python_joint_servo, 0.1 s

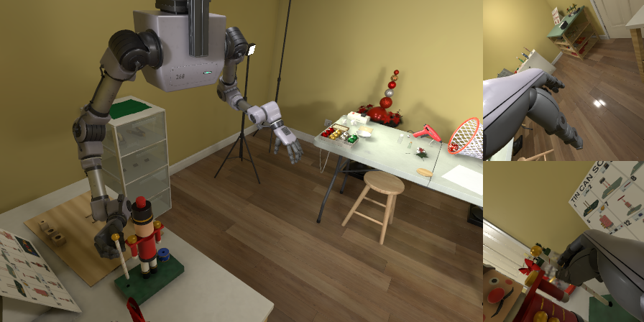R joints -29 22 67 -124 -53 -106, 317 -451 186, 100 7 1, 7 -100 0, 5, tips 15 36 125, 21 57 125, 5 55 125, -12 43 56, -28 41 51. L joints -38 22 132 0 -52 15, 306 344 240, 10 12 -99, -99 6 -9, 96, tips 15 12 123, 26 -105 124, 5 -106 125, -16 -106 122, -40 -102 103. Torso joints 774. Base. Camera 987 -636 898, -60 61 -51, 68 73 7
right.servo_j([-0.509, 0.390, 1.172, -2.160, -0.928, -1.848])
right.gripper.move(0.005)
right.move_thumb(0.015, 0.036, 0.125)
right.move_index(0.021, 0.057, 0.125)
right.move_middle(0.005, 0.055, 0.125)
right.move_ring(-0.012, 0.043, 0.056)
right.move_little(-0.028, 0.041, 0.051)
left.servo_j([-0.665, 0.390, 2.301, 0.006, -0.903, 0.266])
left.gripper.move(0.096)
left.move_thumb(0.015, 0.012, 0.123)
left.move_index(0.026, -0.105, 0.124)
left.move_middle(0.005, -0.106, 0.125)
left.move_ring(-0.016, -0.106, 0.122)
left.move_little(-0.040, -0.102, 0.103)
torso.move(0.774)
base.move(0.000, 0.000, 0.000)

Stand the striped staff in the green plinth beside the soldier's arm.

right.servo_j([-0.470, 0.391, 1.114, -2.222, -0.913, -1.797])
right.gripper.move(0.000)
right.move_thumb(0.015, 0.051, 0.120)
right.move_index(0.020, 0.050, 0.123)
right.move_middle(0.005, 0.047, 0.121)
left.servo_j([-0.666, 0.393, 2.301, 0.007, -0.902, 0.268])
